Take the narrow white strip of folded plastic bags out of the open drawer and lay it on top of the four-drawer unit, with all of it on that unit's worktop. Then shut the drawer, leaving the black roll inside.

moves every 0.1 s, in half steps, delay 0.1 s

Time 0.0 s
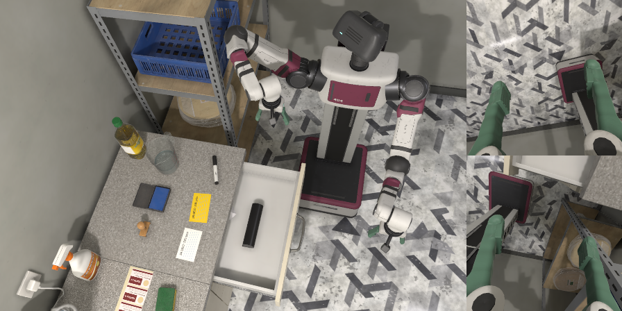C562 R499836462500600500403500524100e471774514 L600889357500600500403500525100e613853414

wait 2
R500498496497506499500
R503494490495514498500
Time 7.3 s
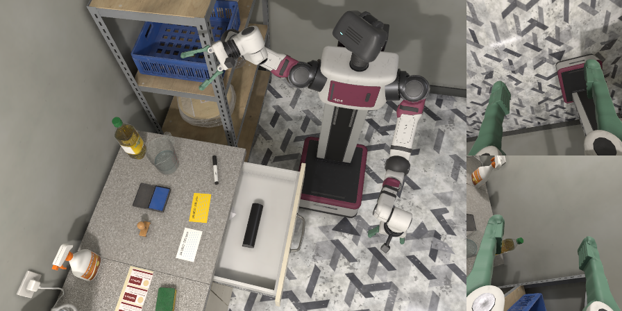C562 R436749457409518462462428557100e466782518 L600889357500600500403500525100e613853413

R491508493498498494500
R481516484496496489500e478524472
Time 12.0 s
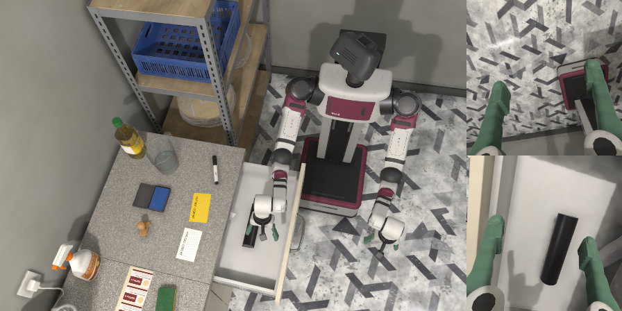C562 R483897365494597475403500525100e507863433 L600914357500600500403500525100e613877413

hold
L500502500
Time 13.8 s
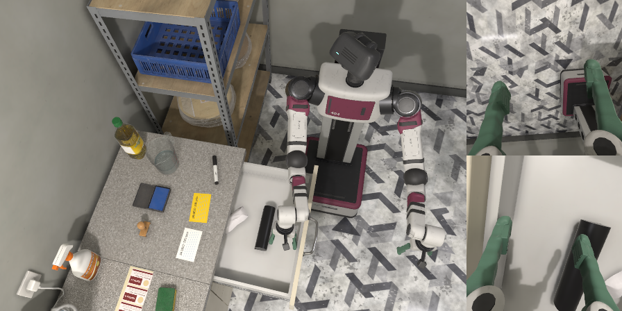C562 R505916360493597475403500525084e522869433 L632919349496600498400496505100e635875410

R561500485
R561500486
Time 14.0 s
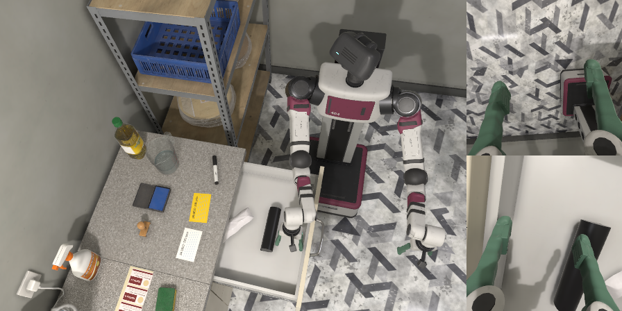C562 R511916358493597475403500525083e526867432 L632919349496600498400496505100e635875410

R558498488
R548498490
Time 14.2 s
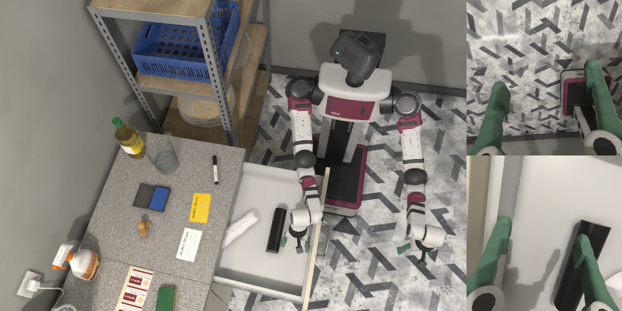C562 R517916357493597475403500525083e530865431 L632919349496600498400496506100e635875410

R526496494
R500492500
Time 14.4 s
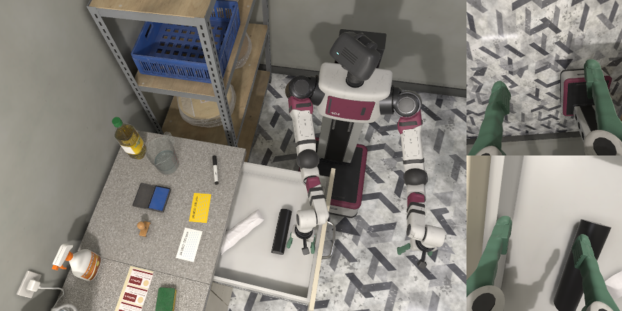C562 R522916355493597475403499525084e533862430 L632919349496600498400496506100e635875410

R471486509500502500500
R445484520498508501500
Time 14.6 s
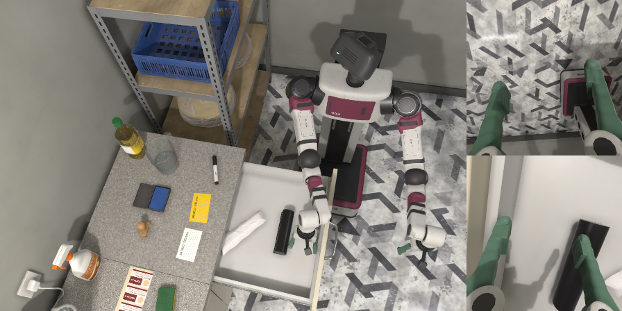C562 R522915355493596475403500525084e532864430 L633919349496600498400496505100e635875410

R430486530494516502500
R422488537493524505500
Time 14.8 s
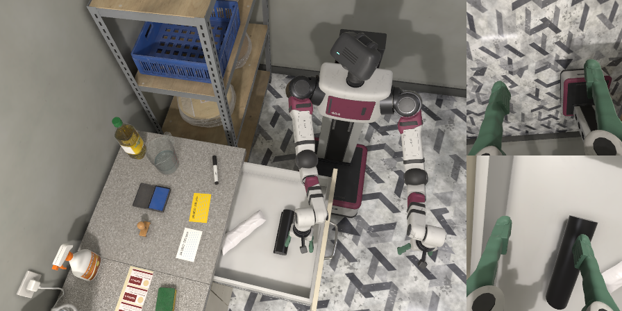C562 R518914357492596474404499527084e530867431 L633919349496600498400496506100e635875410

R422492542492530507500
R423494544490532508500
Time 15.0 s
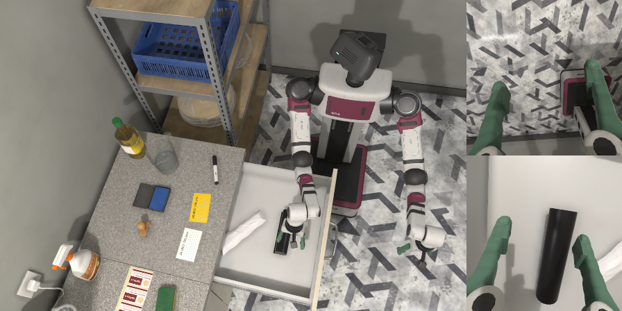C562 R507912362487595472408499539084e524876437 L632919349496600498400496506100e634875410

R423494544490534508500
R422492542492534507500
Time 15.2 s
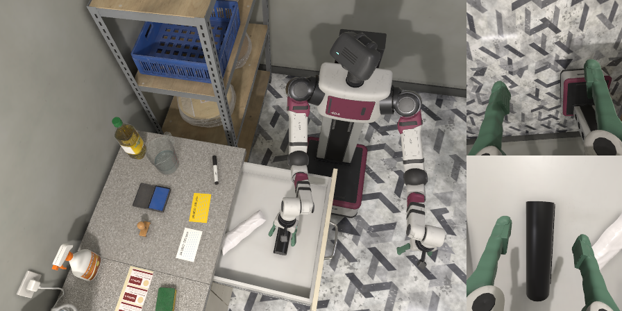C562 R500911366482594470412498547084e523879439 L632919349496600498400496506100e634875410

R422492542492534507500
R422492542490534508500
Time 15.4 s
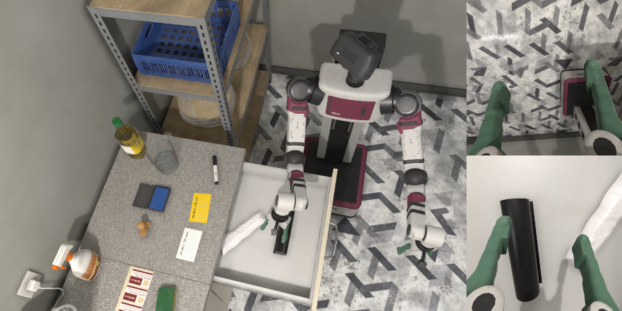C562 R492911371476592470419498558084e519883442 L632919349496600498400496506100e635875410

R426494542490532508500
R430494541491528506500
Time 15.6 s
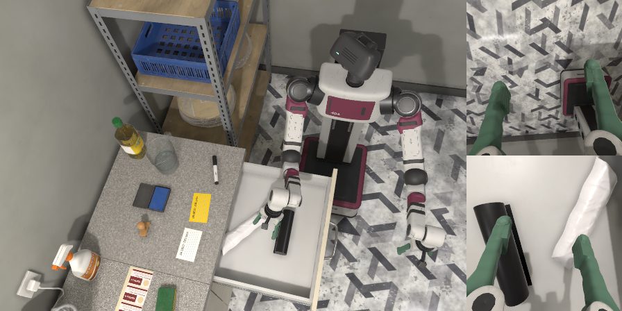C562 R483910375469590470427498568084e516885445 L632919349496600498400496506100e635875410

R441494534493524505500
R456496524495520504500
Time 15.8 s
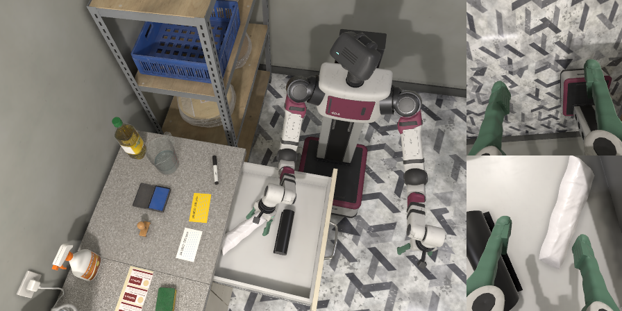C562 R475909380464588470435499576084e512888448 L632919349496600498400496506100e635875410

R474496515497512503500
R490498506 L500500500
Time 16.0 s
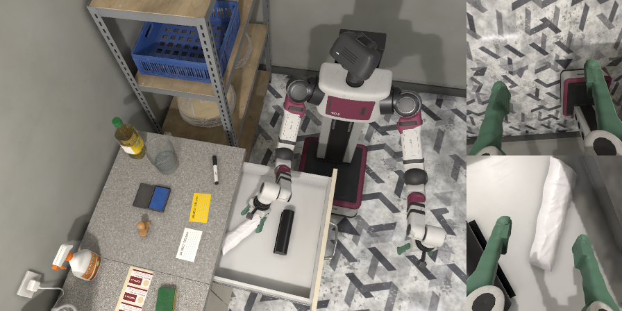C562 R470909383460587471441500581084e509888449 L632919349496600498400496506100e635875410

hold
hold
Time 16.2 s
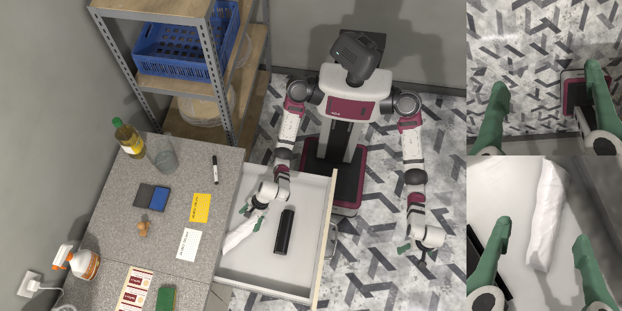C562 R469908384459587472443500582084e508889450 L632919349496600498400496506100e635875410

hold
R491522499
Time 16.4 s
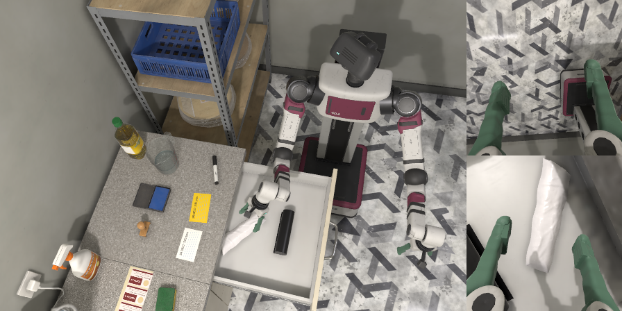C562 R469908384459587472443500582084e508889450 L632919349496600498400496506100e635875410

R480544499501502497500
R473556498503502497500
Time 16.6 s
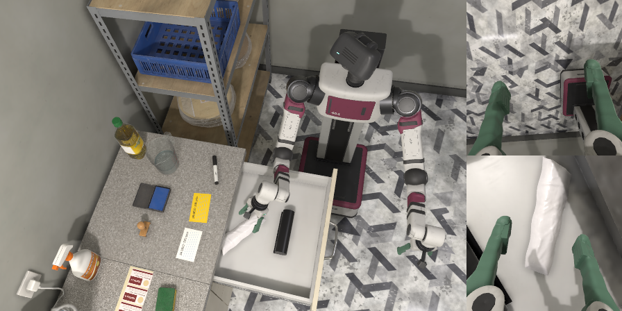C562 R467913383460587473443500583084e507889451 L632919349496600498400496506100e635875410

R472558494503500497500
R476552494
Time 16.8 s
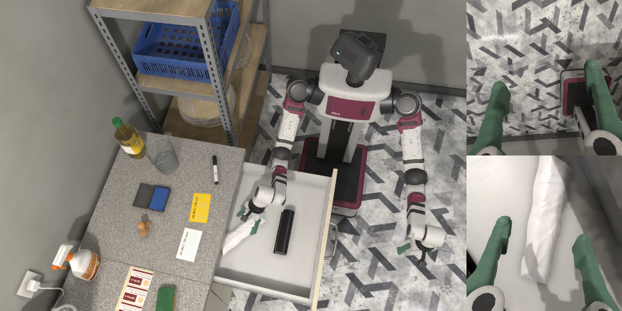C562 R464918383460588474444499583084e507889451 L632919349496600498400496506100e635875410

R483540494
R484534493
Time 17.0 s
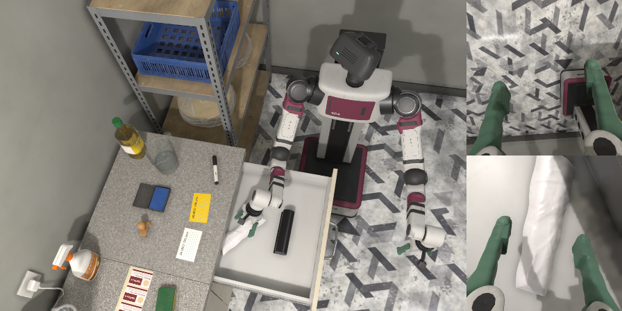C562 R462924382461588474444499583084e506889451 L632919349496600498400496506100e635875410

R484534491
R485532489
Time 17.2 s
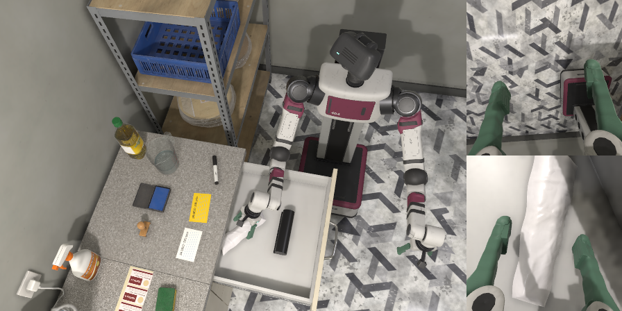C562 R460928381461588474444499583084e505888451 L632919349496600498400496506100e635875410

R487528490
R492516497
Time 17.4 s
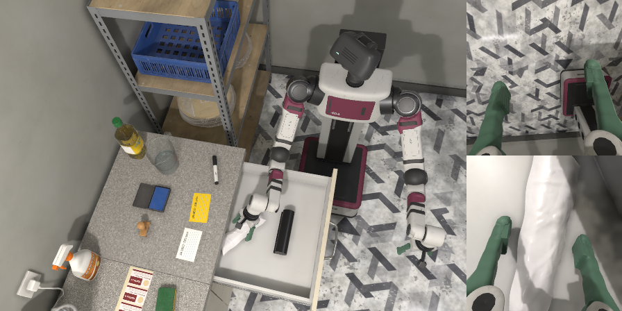C562 R458931380461588474444499583084e505887450 L632919349496600498400496506100e635875410

R497504499
hold
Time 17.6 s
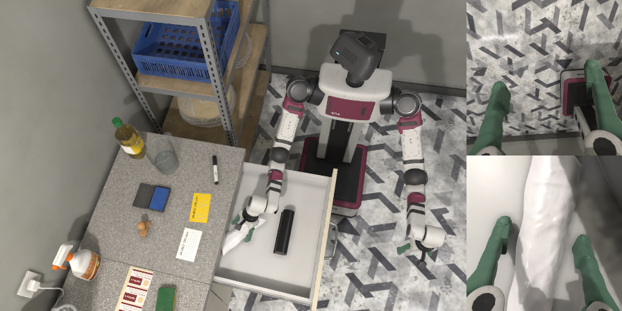C562 R458933380461588474443499582084e505886449 L632919349496600498400496506100e635875410

hold
R500500500499500498460
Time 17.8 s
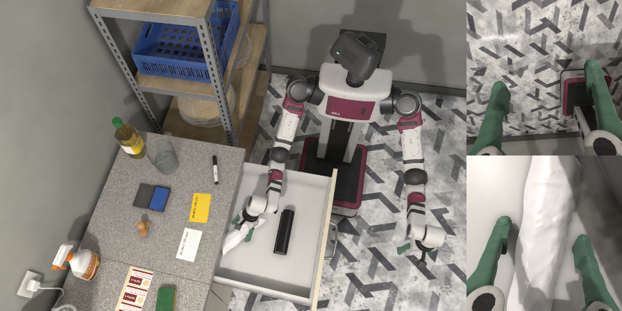C562 R458933380461588474443499582084e505886449 L632919349496600498400496506100e635875410

R500500500499500498460
R500500500500500500460
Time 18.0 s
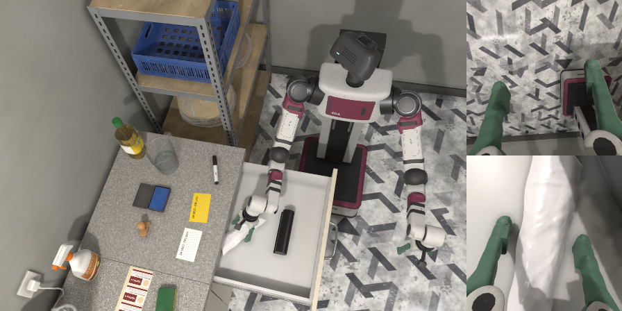C562 R458933380462588473443500582084e505886449 L632919349496600498400496506100e635875410

hold
R502500499500500500460
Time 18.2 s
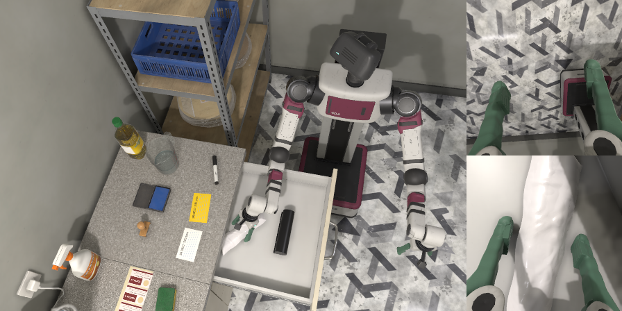C562 R458933380461588474444500583077e505886449 L632919349496600498400496506100e635875410

R502500499500500500460
R502502499500500500460
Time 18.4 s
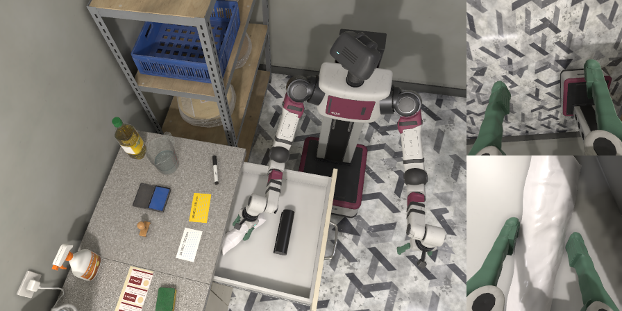C562 R458932380461588474444500583063e505886449 L632919349496600498400496506100e635875410

R500502500500500500490
R500502500500500500490
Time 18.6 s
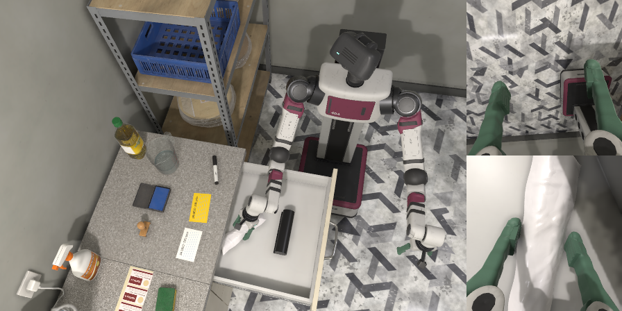C562 R458932380461588474444499583060e505886449 L632919349496600498400496506100e635875410

R500502500500500500490
R500498500500500500490
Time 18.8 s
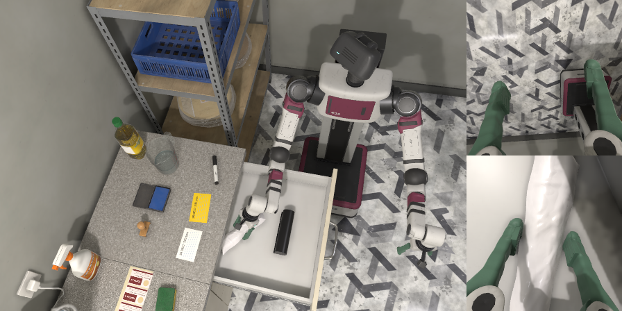C562 R458932380461588474443499582055e505886449 L632919349496600498400496506100e635875410

R505482502500498500490
R510462504500494500490
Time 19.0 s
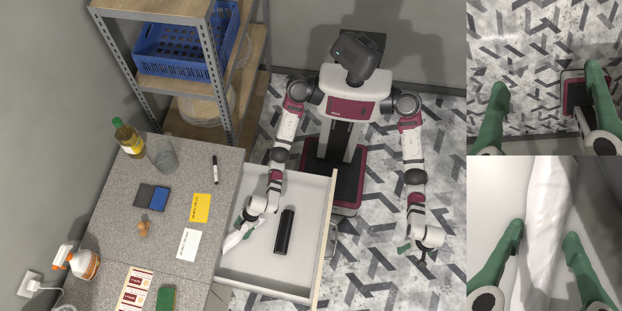C562 R458932380461588474443499582054e505886449 L632919349496600498400496506100e635875410

R512456502500484500490
R510462498500474500500
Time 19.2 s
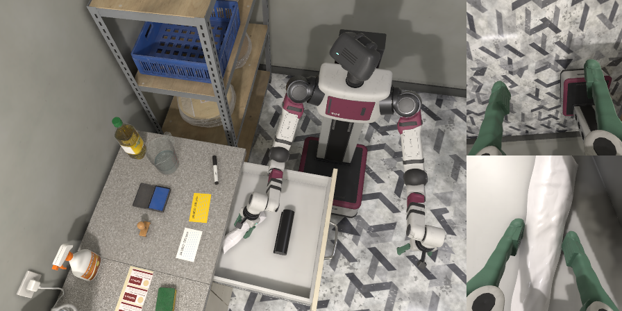C562 R460927380462588472440500580053e505887450 L632919349496600498400496506100e635875410

R508466493498468501500
R508468493500466500490 L500500500
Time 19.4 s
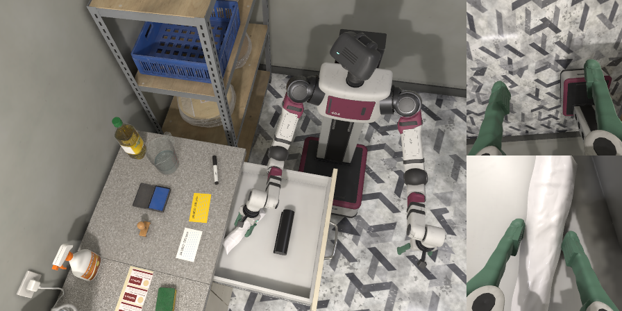C562 R461924380466588468432500573052e503888451 L632919349496600498400496506100e635875410

R507472495500464500500
R506476498500464500500
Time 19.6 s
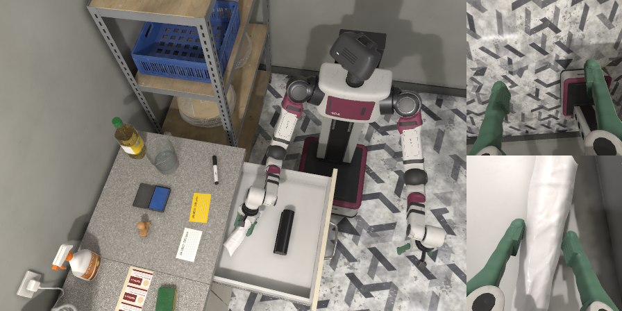C562 R461920379470588464422500563052e502888452 L632919349496600498400496506100e635875410

R504480499500466500500
R502482499500466500500
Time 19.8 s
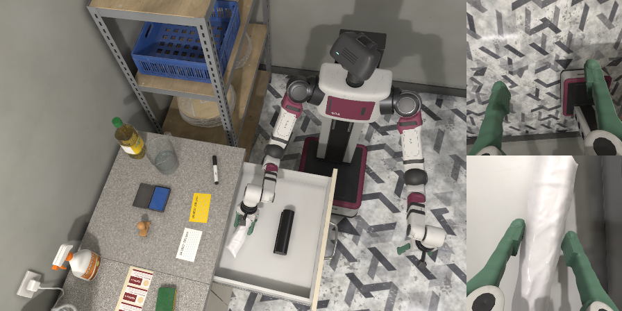C562 R462918379475588460414499552052e499888454 L632919349496600498400496506100e635875410

R502478499500464500500
R502466499499466498500
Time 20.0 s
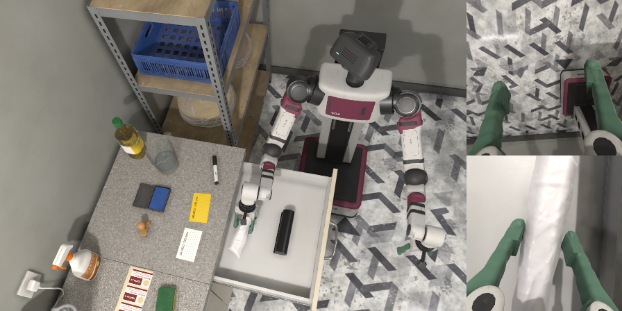C562 R462917379481588457408499540051e497887455 L632919349496600498400496506100e635875410

R500436496500476500500
R500408494500488500500
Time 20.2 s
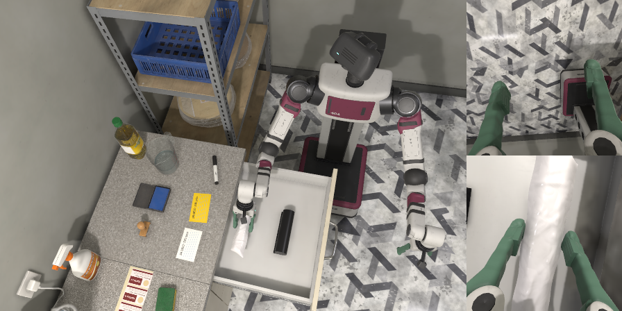C562 R462910378487588455404500526051e492884455 L632919349496600498400496506100e635875410

R500396496500496500500
R496396495
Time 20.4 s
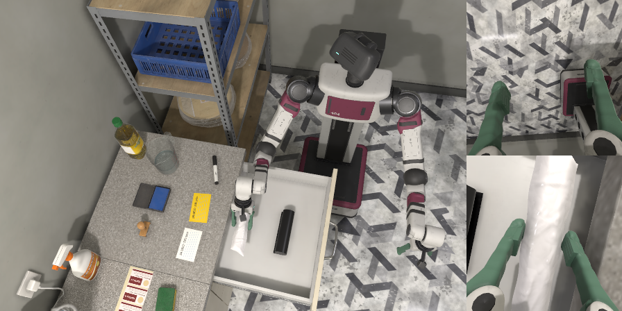C562 R462901377488588455403500525051e491881454 L632919349496600498400496506100e635875410

R472410500
R443432508
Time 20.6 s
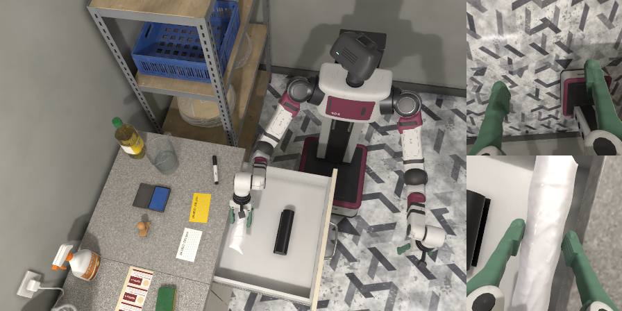C562 R461890377488588455403499524051e488876451 L632919349496600498400496506100e635875410

R418462515
R404486519
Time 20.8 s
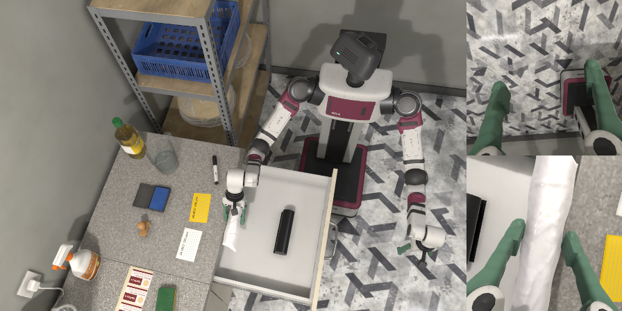C562 R454884378488589455403500524051e484869450 L633919349496600498400496506100e635875410

R405496521498500501500
R415502519
